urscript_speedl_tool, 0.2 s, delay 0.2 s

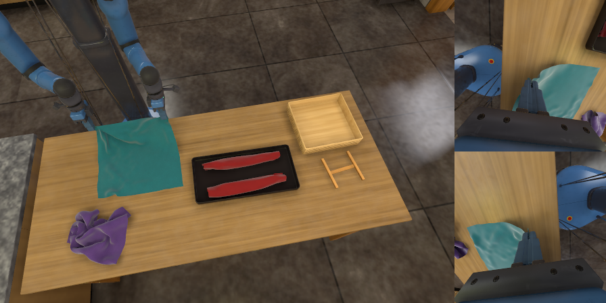R -642 1005 622, 3 98 -21, -16 21 96, 2. L -316 1005 679, 4 98 -20, 16 -21 -97, 2. Base. Camera 1121, -2 90 44, 100 2 0

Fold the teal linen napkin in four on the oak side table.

speedl(in_tool([-0.002, 0.038, 0.034, -0.18, 0.02, 0.00]), a=5) # right
rq_move(247) # right
speedl(in_tool([-0.004, -0.039, 0.032, 0.18, -0.02, -0.01]), a=5) # left
rq_move(246) # left
set_base([0.000, 0.000, 0.00])
